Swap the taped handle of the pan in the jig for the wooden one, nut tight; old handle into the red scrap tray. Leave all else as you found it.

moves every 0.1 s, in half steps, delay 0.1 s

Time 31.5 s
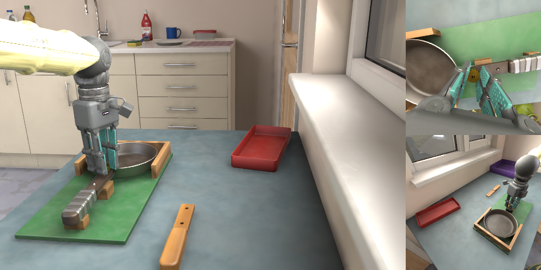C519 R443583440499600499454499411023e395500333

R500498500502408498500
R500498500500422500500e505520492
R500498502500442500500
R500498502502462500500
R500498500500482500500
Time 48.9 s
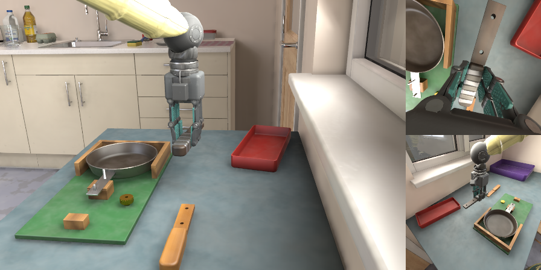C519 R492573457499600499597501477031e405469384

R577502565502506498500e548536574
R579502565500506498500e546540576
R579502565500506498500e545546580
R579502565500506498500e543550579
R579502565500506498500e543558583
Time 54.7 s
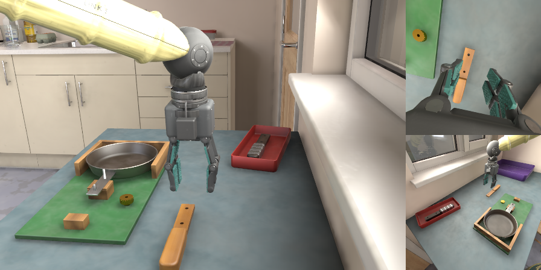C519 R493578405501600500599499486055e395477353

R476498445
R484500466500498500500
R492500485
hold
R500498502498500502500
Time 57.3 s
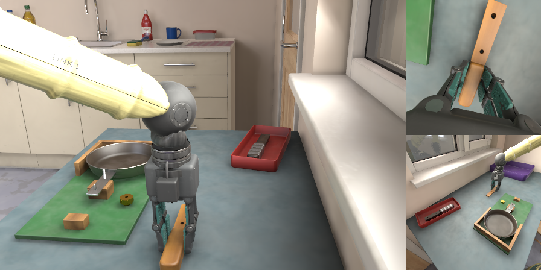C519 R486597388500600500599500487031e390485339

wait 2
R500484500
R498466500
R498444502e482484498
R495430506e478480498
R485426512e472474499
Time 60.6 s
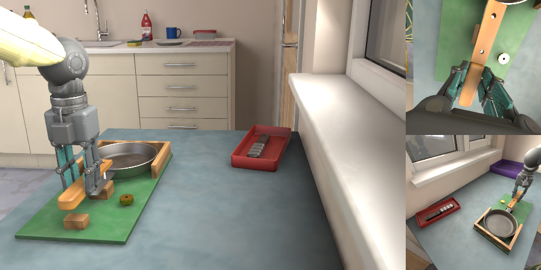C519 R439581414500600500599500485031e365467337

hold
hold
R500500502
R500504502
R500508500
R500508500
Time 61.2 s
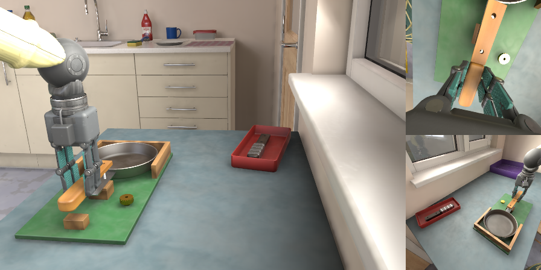C519 R439582414500600500599500485031e366467338

R500508500
R500510502
R500510502
R500510500
R500510500
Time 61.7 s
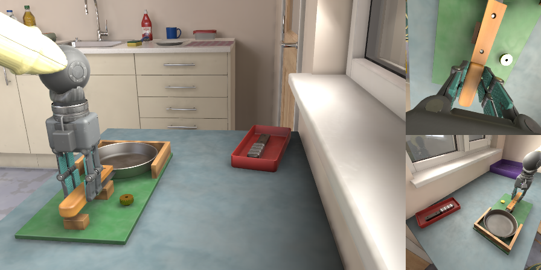C519 R439585414500600500599500485031e367467338

R500510502e506508497
R500510502
R500510500
R500508500
R500508500
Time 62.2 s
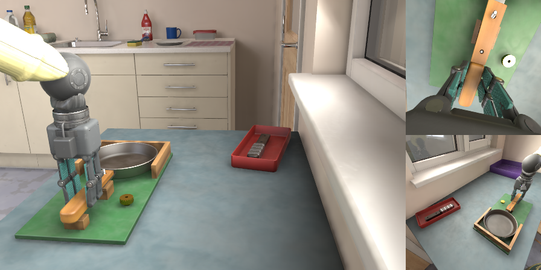C519 R439588414500600500599500485031e369468338

R500508500
R500506500
R500500500
hold
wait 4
R500500502500500500515
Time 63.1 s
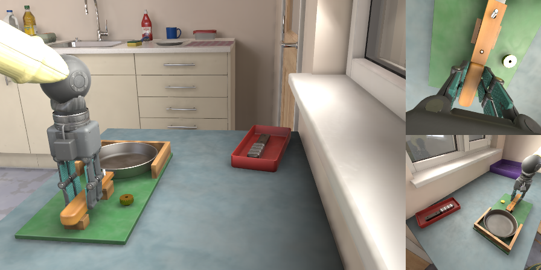C519 R439588413500600500599500485031e369468338

hold
hold
hold
hold
hold
R500484500
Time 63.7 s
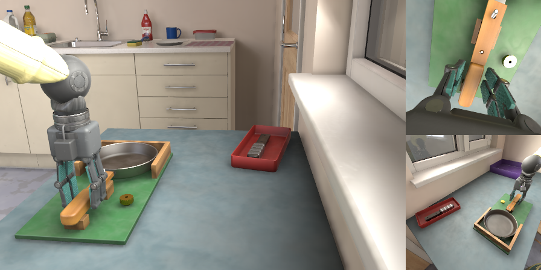C519 R439588414500600500599500485046e369468339

R500468500
R500458502500494500500e481496492
R502458504500484500500e485502488
R508468505498466500500e498512484
R513480506498448500500e512524481
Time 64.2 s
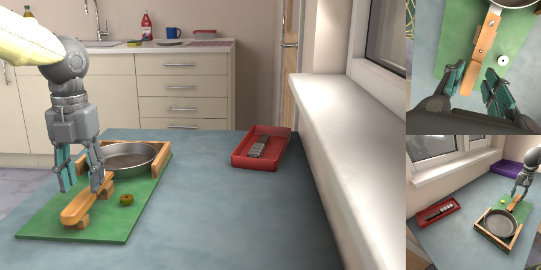C519 R440579414500600500600500495046e365467337

R519490508500430500500e521534478
R519496510500416500500e527540479
R519500510500412500500e530544483
R523502513500410500500e530540485
R521502512500410500500e529538489
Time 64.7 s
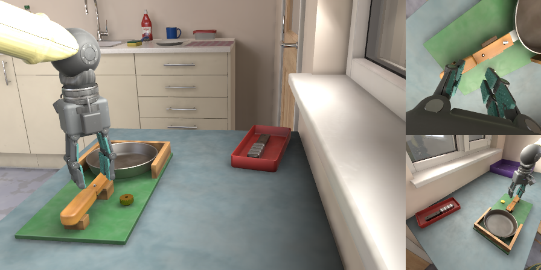C519 R445577416500600500577500564046e371476331

R521500510498410500500e527534491
R521500510500410500500e527532493
R521502512500410500500e527530495
R521502512500410498500e525530497
R521502510500410498500e523528496
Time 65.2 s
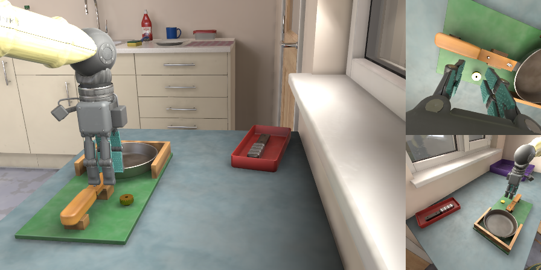C519 R451578419500600500501500600046e379486329

R521500510500410500500e524526499
R521502510500412500500e524524501
R519502510500420500500e522522502
R515500510500430498500e518520502
R511500507500448498500
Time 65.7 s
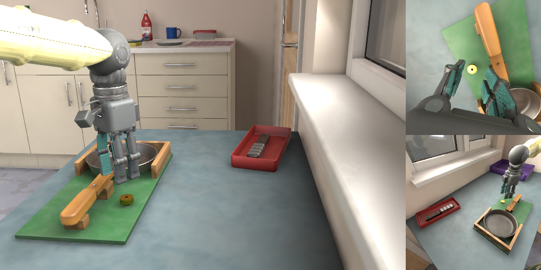C519 R457578422500600500428500569046e385493329

R508500505500466500500
R504500504500484500500
R500500502
hold
hold
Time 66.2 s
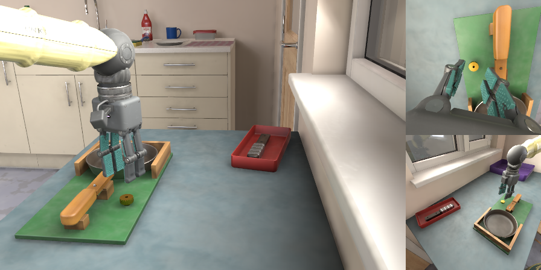C519 R458578423500600500414500552046e387494329

R500514502
R498530502
R498544502e512516499
R500550502e514520500
R500548502e514516502
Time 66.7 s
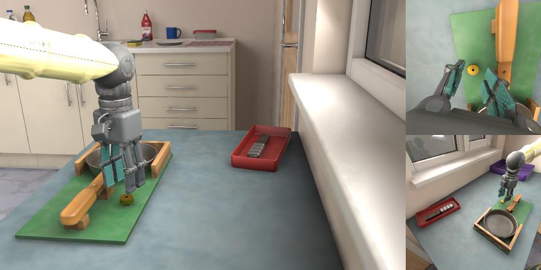C519 R458586423500600500414500552046e389496330

R500540502e510512501
R500522500e506508501
R498510500
hold
hold
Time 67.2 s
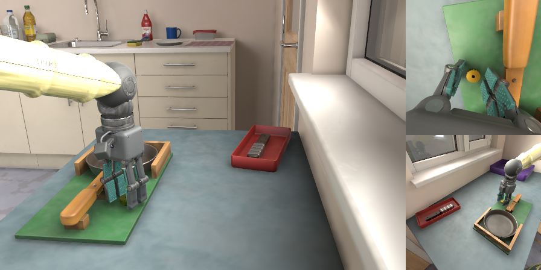C519 R458593423500600500415500552046e391499330

R500500500500500500474
hold
hold
hold
hold
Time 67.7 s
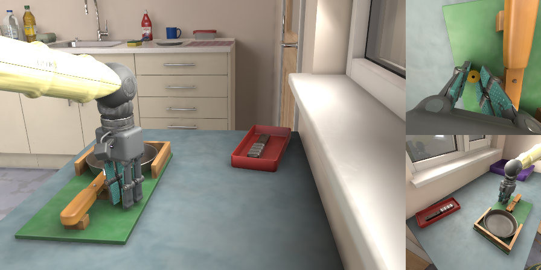C519 R458594423500600500415500552023e391499330

hold
R500486502500494500495
R500472502500486500500
R500466500498468500500
R500464500498448500500e495504493
R500462502500434500500e493510487
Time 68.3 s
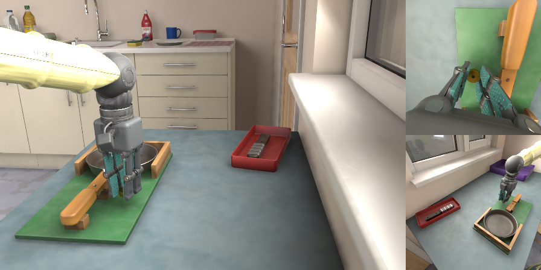C519 R458589423500600500408500540023e390498329

R498460500500424500500e493508489
R498460502500420500500e495506491
R495464508500418500500e499506494
R489470513498414500500e500506496
R480476516498412500500e502508498
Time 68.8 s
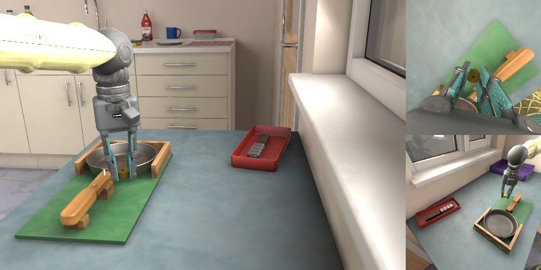C519 R458578423500600500405500470023e389500327

R471484525500410500500e504508498
R464492532500406500500e508508501
R458498538500404500500e509508505
R455500541500406500500e511508505
R458500538500412500500e513506508
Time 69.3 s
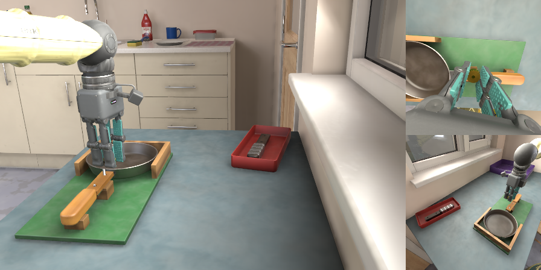C519 R448575432500600500472500404023e390502327

R464500532500422500500e511504507
R473500525500442502500e509504505
R482500516500462502500e508504505
R491500507500482500500
hold
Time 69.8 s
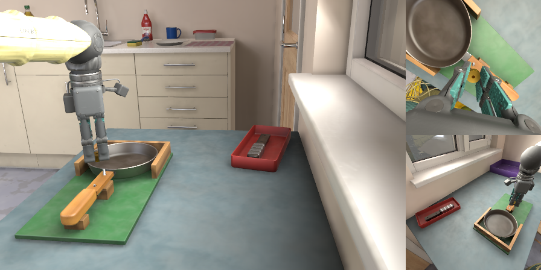C519 R441575439500600500527500404023e393503329

hold
hold
R502500502
R506502505
R507504507
R508504505
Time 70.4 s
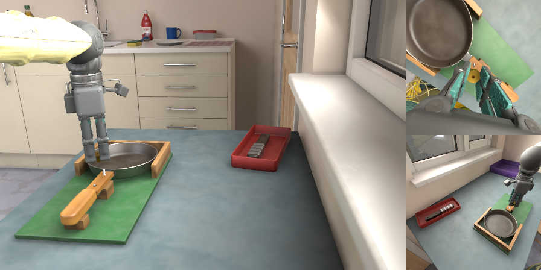C519 R441575439500600500529500404023e394503330

R508504505
R508506505
R506510505500498500500
R504510502
R502510502
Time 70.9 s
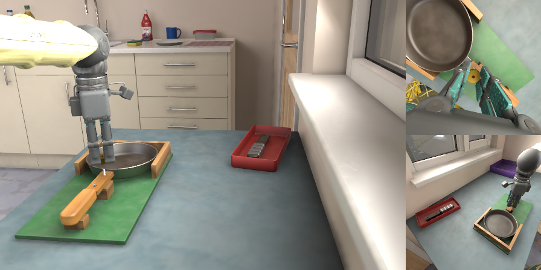C519 R443578440500600500530500404023e395504331

R500510502
R500508500
R500508500
R500510500
R500510502
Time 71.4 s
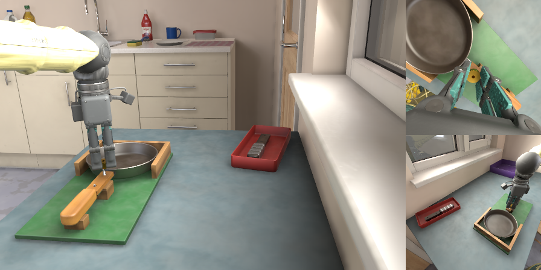C519 R443580440500600500530500404023e396504331

R500500500
R500500502
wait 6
R500504500
R500506500
R500510500
R500512500
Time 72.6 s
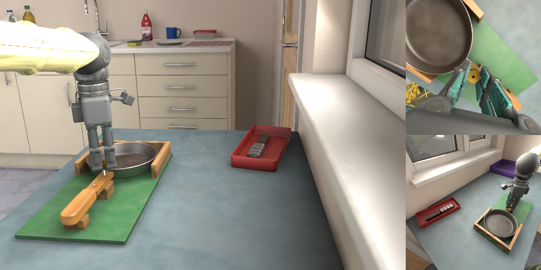C519 R443581440500600500530500404023e396504332

R500500500
hold
hold
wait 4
R498500500
R496500500
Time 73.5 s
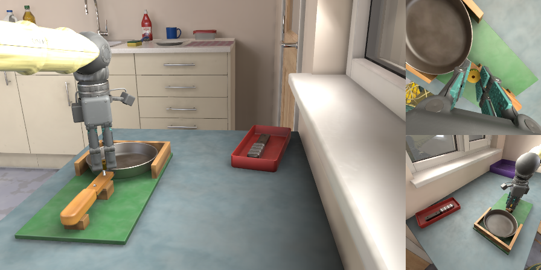C519 R443581440500600500530500404023e396504332

hold
R500502502
R500504502
R500506500
R500506500
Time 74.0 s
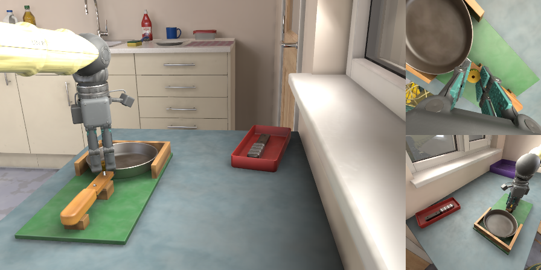C519 R443581440500600500530500404023e396504331

R500506502
R500508502
R500508500
R500506500
R500508500
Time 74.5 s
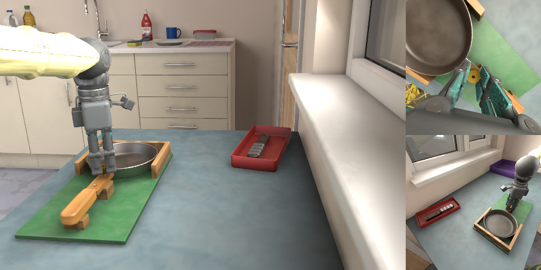C519 R443583440500600500530500404023e396505332

R500500500
hold
hold
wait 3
R500500500500504500500
R500500500500526500500
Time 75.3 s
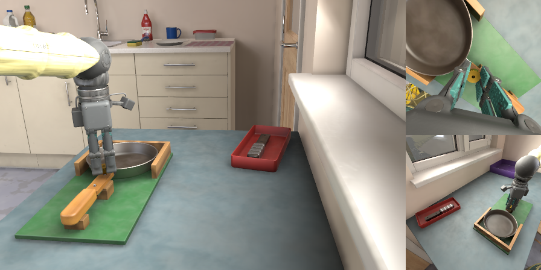C519 R443583440500600500529500404023e396505332

R500500500500554500500
R500500500500578500500e496484504
R500502500502594500500
R500502500502602500500e493478509
R500502500500602500500
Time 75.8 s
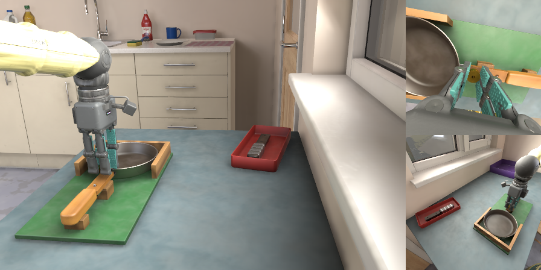C519 R443583440500600500473500404023e395501333

R500502500500602500500e493476509
R500502500500602500500
R500502500500604500500e493474511
R500502500500604500500
R500502500502602500500e489470513
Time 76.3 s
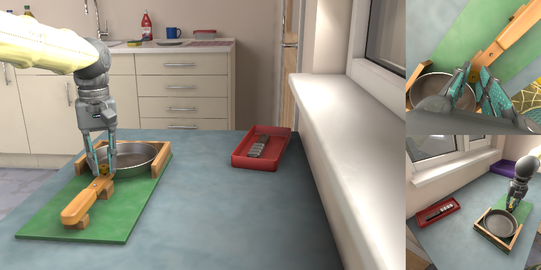C519 R443583440500600500402500479023e393493336

R500502500500602500500e490470515
R500502500500602500500
R500502502500602500500e490464521
R500502502500604500500
R500502500500602500500e487460525
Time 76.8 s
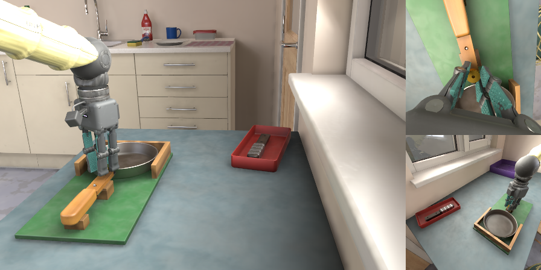C519 R443583440500600500429500570023e390484341

R498502500500602500500
R498504500500602500500e485458530
R498504502500604500500
R500504502500602500500e484454538
R498504502500602500500
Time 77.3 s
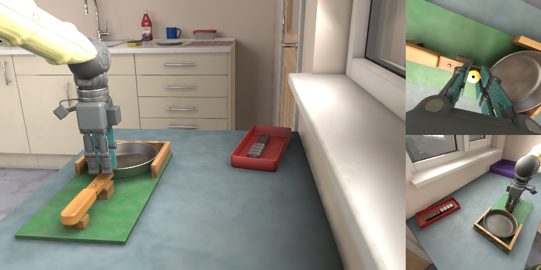C519 R443583440500600500520500598023e386472349

R498504502502602500500e483450548
R498504502500602500500e482450552
R498504502500602500500
R498504502500602500500e478448568
R498506504500602500500
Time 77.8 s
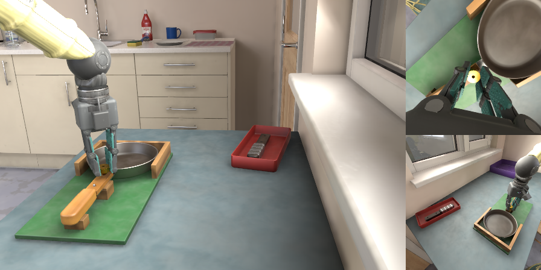C519 R443583440500600500593500538023e380457363

R498506502500592500500e480456572
R498506502500578500500
R498506502500558500500
R498506502500536500500e494484536
R498506502500518500500
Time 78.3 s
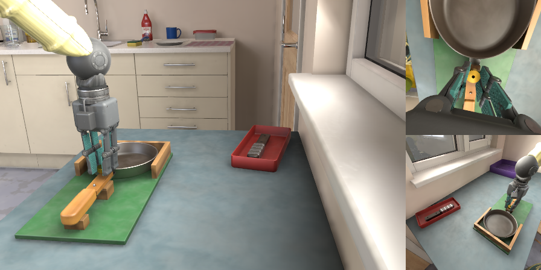C519 R443583440500600500594500467023e375446380

hold
hold
R500500500500500500500
hold
hold
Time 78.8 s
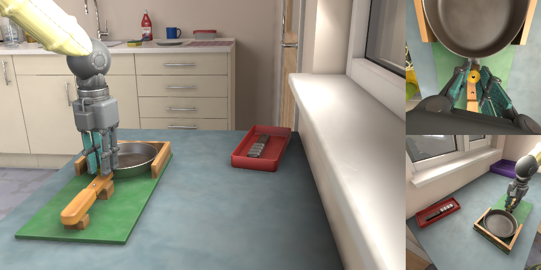C519 R443583440500600500592500461023e374445382

R500500502
R500500502500498500514
hold
hold
hold
hold
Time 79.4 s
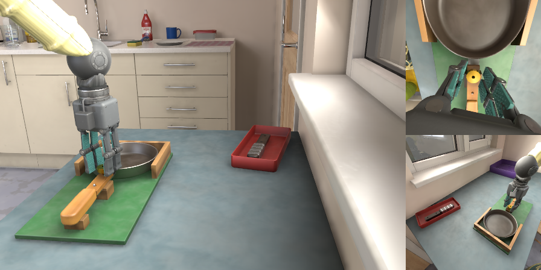C519 R443583440500600500592500462037e374445382

R500502500500478500500
R498504502500452500500e517524460
R498504502500428500500
R500502500500408500500e526548426
R502498500500398500500e527556421
